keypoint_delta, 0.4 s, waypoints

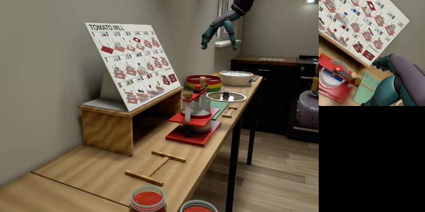R 227 61 995, 0 100 0, -89 0 45, 96, tips 15 -12 123, 21 106 124, 4 106 126, -13 107 121, -28 105 102. Base. Camera 395, 0 29 96, 100 0 0

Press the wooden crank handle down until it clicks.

done
